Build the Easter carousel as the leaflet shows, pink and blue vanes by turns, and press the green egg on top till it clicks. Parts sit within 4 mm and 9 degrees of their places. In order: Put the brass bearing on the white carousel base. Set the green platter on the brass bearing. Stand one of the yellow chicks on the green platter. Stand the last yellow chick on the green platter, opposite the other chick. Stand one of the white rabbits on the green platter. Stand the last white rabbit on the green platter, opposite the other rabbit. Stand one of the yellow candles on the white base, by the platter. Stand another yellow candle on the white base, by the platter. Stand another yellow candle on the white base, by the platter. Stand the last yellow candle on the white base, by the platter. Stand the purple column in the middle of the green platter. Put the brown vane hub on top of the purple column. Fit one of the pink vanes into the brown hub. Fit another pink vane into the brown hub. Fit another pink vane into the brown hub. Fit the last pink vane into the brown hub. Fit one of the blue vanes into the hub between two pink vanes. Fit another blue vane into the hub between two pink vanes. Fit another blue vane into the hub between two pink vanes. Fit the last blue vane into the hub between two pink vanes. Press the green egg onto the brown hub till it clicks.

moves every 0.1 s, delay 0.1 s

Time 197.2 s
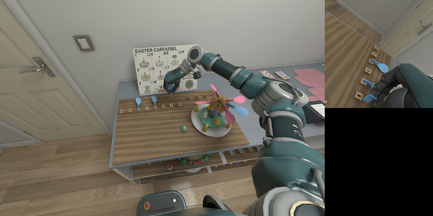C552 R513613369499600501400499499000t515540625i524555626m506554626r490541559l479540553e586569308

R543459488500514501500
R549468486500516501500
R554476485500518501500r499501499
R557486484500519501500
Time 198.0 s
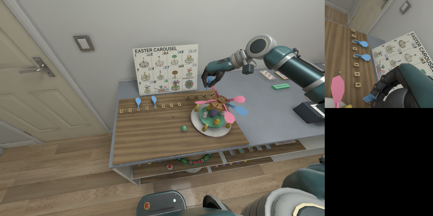C552 R560595358497600505414495551000t515540625i524555626m507554626r490542558l478541552e617558272

R554502484501518500500
R536511489501512500500
R515520495500505500500
R502517499
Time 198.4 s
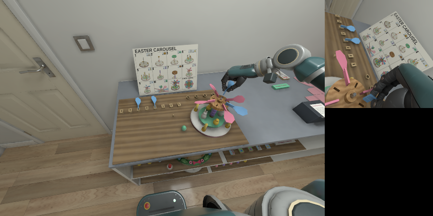C552 R576598354496600506424493565000t515540625i524555626m507554626r490542558l478541552e621555260

R499507500500500499500
hold
hold
hold
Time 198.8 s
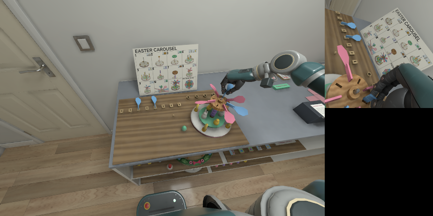C552 R576601354497600506424494565000t515540625i524555626m507554626r490542558l478541552e622555259

hold
R500500499501499500500
R501502500502495500500
R501504500503494500500
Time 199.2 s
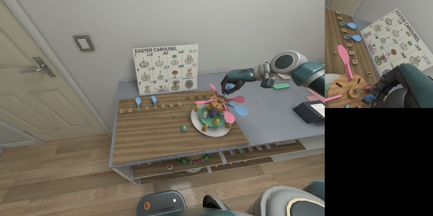C552 R577601354497600507423493563000t515540625i524555626m507554626r490542558l478541552e622555259

R499505500
R499504499
R499503499
R499503499
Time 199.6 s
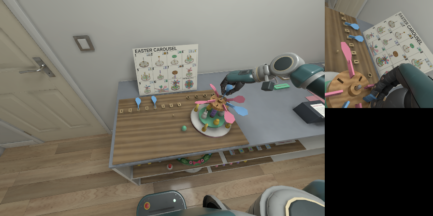C552 R577603354497600509421492560000t515540625i524555626m507554626r490542558l478541552e622556259

R499504499
R499504498
R499505498
R499504498
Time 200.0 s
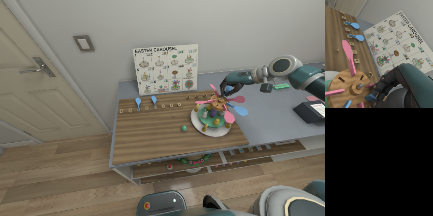C552 R577605354497600509421492560000t515540625i524555626m507554626r490542558l478541552e622556259

hold
hold
hold
Rt501505499i499497499m500496499
Rt500501500i500499500m500499500
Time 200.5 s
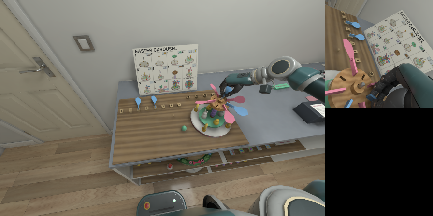C552 R577606354497600509421492560000t515540625i524555626m507554626r490542558l478541552e622556259

Rt500499500i500501500m500501500
Ri500502500m500502500
R499499499t500499500i500502500m500502500
Rt500498500i500503500m500503500
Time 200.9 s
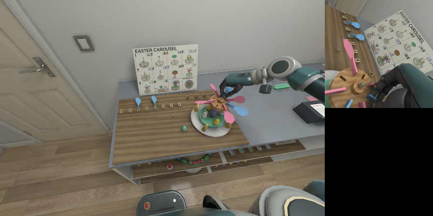C552 R577606354497600509421492560003t515538625i524557626m507556627r490542558l478541552e622556259

Rt500494499i500506499m500507499r500500502l500500502
Rt500494499i500505500r500500503l500500503
Ri500503500r500499504l500499503
Rr500500504l500500503
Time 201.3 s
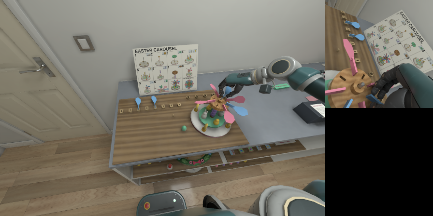C552 R577606354497600509421492560015t515532624i524562625m507562626r490542560l478541555e622556259

R499496499r500500502l501498503
R499488499r500500502l501499503
R494481500500499500500r500500502
R479483502499495500500r500500502
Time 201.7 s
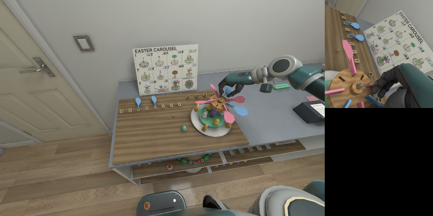C552 R577604354497600509421492560016t515531624i524562625m507563626r490541563l479539558e622556259

R461492506499490500500l500500501e493504525
R447507509498487499500r500499501e488506536
R440517511498485499500
R437522511499484499500r500499501
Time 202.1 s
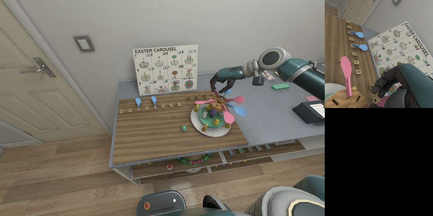C552 R560603357496600506413494548016t515531624i524562625m507563626r490541565l478539559e617559274

R437522510499484499500
R437523509499484499500
R437523509499484499500e465513545
R438524510499484498500
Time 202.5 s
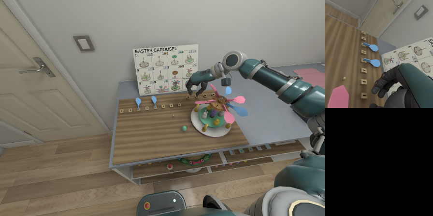C552 R538611361496600503405495529016t515531624i524562625m507563626r490540566l478539560e608564288

R438524511500484498500
R438525510500485499500
R438525509500485499500
R439525509500485499500e443512532
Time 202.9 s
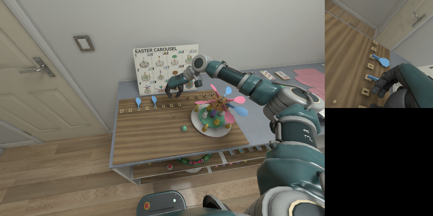C552 R509623367498600501400498504016t515531624i524562625m507563626r490540566l478539560e584572308

R444526508500486498500
R459525506500490499500
R476523503500494499500
R491513501501497500500
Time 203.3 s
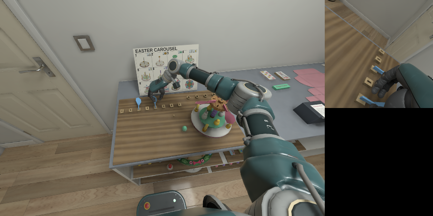C552 R490633370500600500401500488016t515531624i524562625m507563626r490540566l478539560e568575316

R498503499501499500500
hold
hold
R498508499
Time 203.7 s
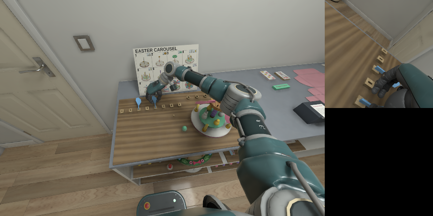C552 R488636370500600500401500485016t515531624i524562625m507563626r490540566l478539560e564577316

R498516498500499500500
R499520498
R500517499
R499511498
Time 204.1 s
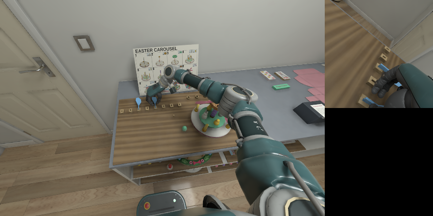C552 R488642370500600500401500484016t515531624i524562625m507563626r490540566l478539560e563581316

R499503498
hold
hold
Rt500502500i500497500m500496500
Rt500504500i500495500m500494500
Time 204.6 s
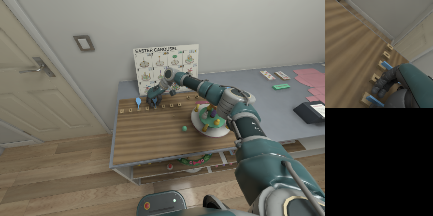C552 R488644370500600500401500484016t515531624i524562625m507563626r490540566l478539560e562581316

Rt500504500i500495500m499494500
Rt500504500i500494500m499494499
Rt500504500i500494500m500494499
Rt500504500i500494500m500495500
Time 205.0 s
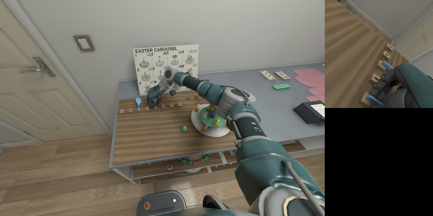C552 R488644370500600500401500484004t515536624i524555626m506555625r490540566l478539560e562581316

Rt500501500i499497499m500498500
Rt500504499m500499499r500500499l501500499
R499499499t501508497i499497498m500498498r500500497l501500497
R499491499
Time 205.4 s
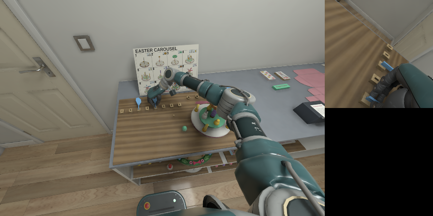C552 R488644370500600500401500484001t515537625i524553625m506553625r490540565l479539559e562581316

R501481499t501508498i499496499m500496499r500500497l501500497
R509470497500497500500m499496498r500500497e512484500
R519463494500494501500i499495499l500500498
R532460491500492501500r500500497l500500498
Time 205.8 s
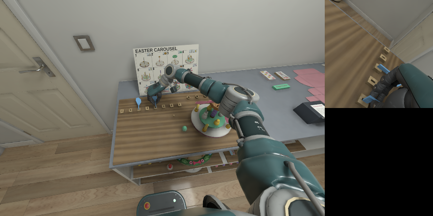C552 R491636369500600500402500482000t515538624i524553626m506553625r490540561l479539556e568576316

R541461488500489501500
R546462488500488501500r500501498l500501498
R547463488500487501500e527484490
R548464488500487501500e526483489
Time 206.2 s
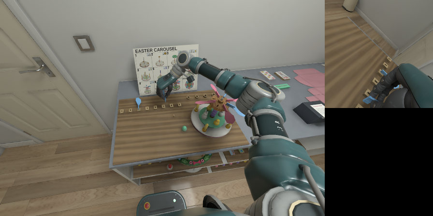C552 R507620366498600501406498467000t515537625i524552626m506553625r490540559l479540553e580569311

R549466487499486501500r500501499l500501499e523484489
R552471486499486501500e521488489
R554475486499485501500e520490487
R556480486499485501500e519492486
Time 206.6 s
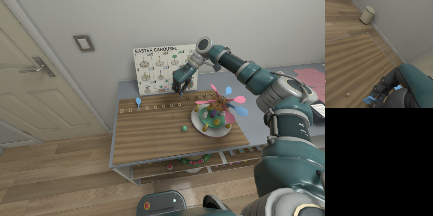C552 R529606361496600500414497449000t515538625i524552626m506553625r490541558l478541552e591564306

R557484486499485501500e517493487
R557487486499484501500e515492488
R555489486499485501500
R542498488499488500500
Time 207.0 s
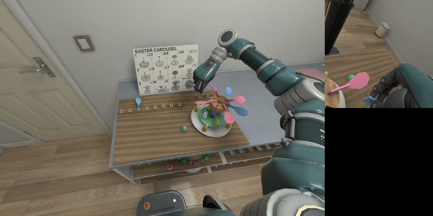C552 R552600355493600499427495432000t515537625i524552626m506553625r490541558l478541552e598560300

R528505492499492500500
R513506496
hold
hold
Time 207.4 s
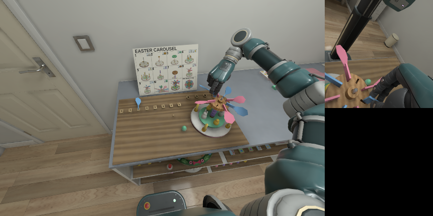C552 R562601353493600498434493425000t515537625i524552626m506553625r490541558l478541552e599561298

hold
hold
R499500498
R497502498500500498500
R496503497499500496500
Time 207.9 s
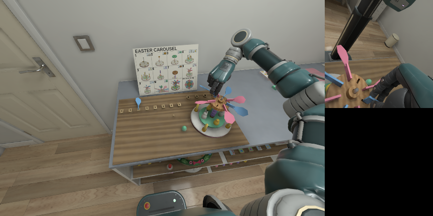C552 R563601353493600497434494425000t515537625i524552626m506553625r490541558l478541552e600561298

R495504498499500496500
R497505498
R499505498500500499500
R500503498
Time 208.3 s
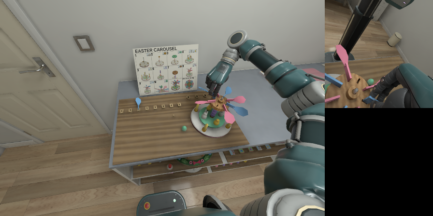C552 R562603352498600496434496425000t515537625i524552626m506553625r490541558l478541552e599562299

R499502499
R498503499
R498505499
R499505499
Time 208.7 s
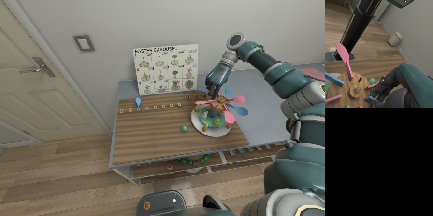C552 R562605352498600496434496425000t515537625i524552626m506553625r490541558l478541552e599562299

R499503498
R499501498
hold
Rt500508497m500497499r500501499
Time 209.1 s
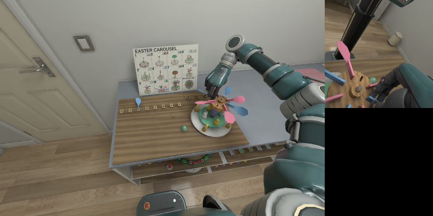C552 R562606352498600496434496425000t515537625i524552626m506553625r490541558l478541552e599563299

hold
R500499500500504500500
R501499501500509500500
R505499503500519500500
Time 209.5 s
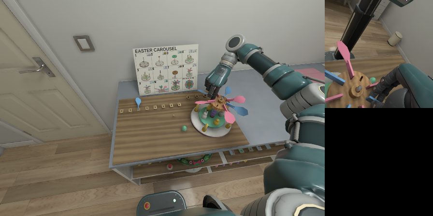C552 R562606353498600496432496426000t515538624i524552626m506553625r490542557l478541552e599563299

R508499504501530500500
R510499505501536500500e521496476
R511499504500539500500
R511499502500540500500
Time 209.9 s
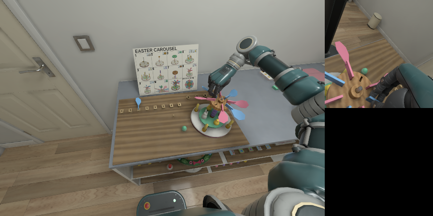C552 R565606355497600498407496463000t515538624i524552626m506553625r490542557l478541552e607562289

R512500500501540500500
R512499499501539500500
R513499497500539500500
R512500495500538500500
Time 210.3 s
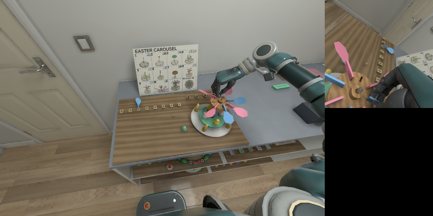C552 R570606356496600500402496519000t514538624i524552626m506553625r490542557l478541552e616560274

R510500493501537500500
R507499493501529500500
R503499494501519500500t502508498m500496498
R500500497500510500500
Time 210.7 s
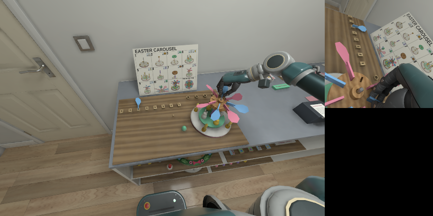C552 R575606355496600502421496561000t514538624i524552626m506553625r490542557l478541552e621557263

R499500498
hold
hold
Rt502505499i499498499m500497499
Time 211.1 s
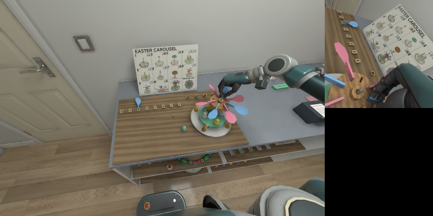C552 R575606354496600502424496565000t514538624i524552626m506553625r490542557l478541552e621557262

Rt500501500i500499500m500499500
Rt500499500i500501500m500501500
Rt500499500i500501500m500502500
Rt500498500i500502500m500502500
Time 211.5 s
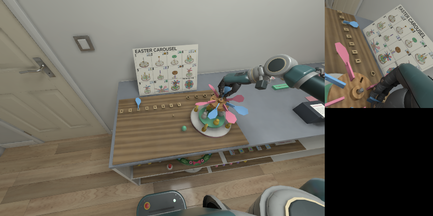C552 R575606354496600502424496565002t513536625i524553626m506554626r490542557l478541552e621557262

Rt500498500i500503500m500503500
Rt501494500i500510500m500507500r500499502l500500502
Rt501496500i500508500l501498503
Rt501498500r500499506l501497503
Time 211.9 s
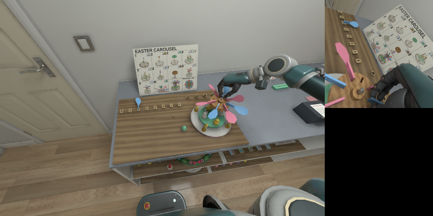C552 R575606354496600502424496565009t513533625i524557626m506558626r490542557l478541552e621557262

Rr500499505l500498503
Rt501500500l500499503
Rr500500502
R499496498r500500502l501500502
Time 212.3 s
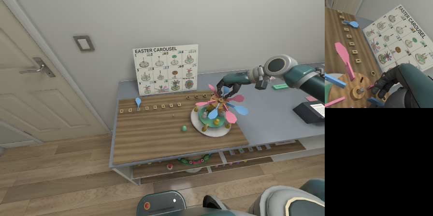C552 R575606354496600502424496565016t515531625i524562626m506562626r490540563l479538557e621557262

R499488498
R494481499500499500500r500500502
R480482501500496500500l500501501
R464491503500493499500
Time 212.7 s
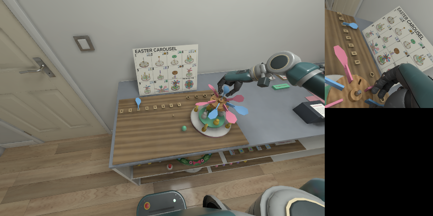C552 R574602354496600502424496565016t515531625i524562626m506562626r490540565l479538558e621556262

R449504505500489499500
R441513506500487499500e486507535
R438518506500487500500
R438518506500487500500
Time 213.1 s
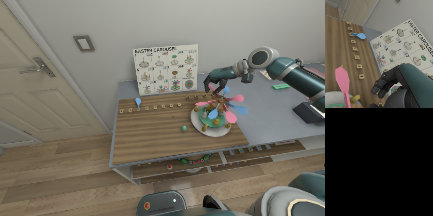C552 R553604357497600501414497551016t515531625i524562626m506562626r490540566l479539559e615560277

R438519504500487499500
R438519505500487499500
R438519505500487500500e468511539
R439519505500487500500
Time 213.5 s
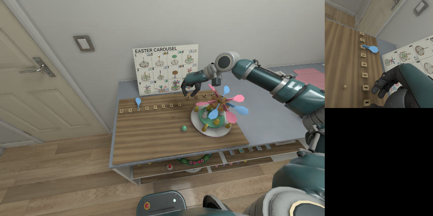C552 R527612359498600500406498534016t515531625i524562626m506562626r490540566l479539559e603565294

R439517505501487499500
R438518505501487499500
R438519505501486500500
R438519505501486500500
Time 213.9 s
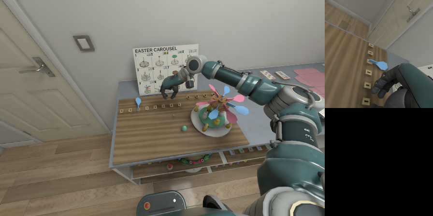C552 R502620362499600500401499515016t515531625i524562626m506562626r490540566l479539559e585571309

R439518505501487500500e445511526
R439518505501487499500e441507523
R439518505501487499500
R444518504501488500500
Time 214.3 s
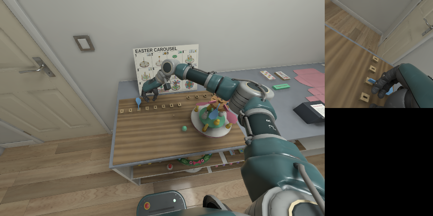C552 R480627364500600500400500498016t515531625i524562626m506562626r490540566l479539559e567574316

R460520502500492500500
R477519501501496500500
R491511500501498500500
R498503499
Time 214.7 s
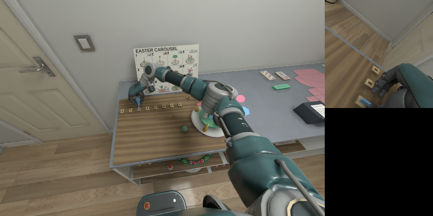C552 R463636366500600500401500485016t515531625i524562626m506562626r490540566l479539559e547579319

hold
hold
R499508499
R499517499500499500500
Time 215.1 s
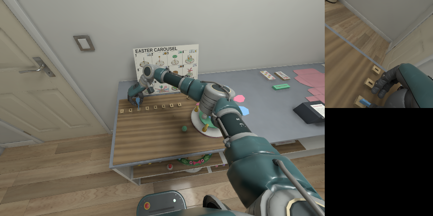C552 R462636366500600500401500485016t515531625i524562626m506562626r490540566l479539559e546580319

R499520499
R499516499
R499510498
hold
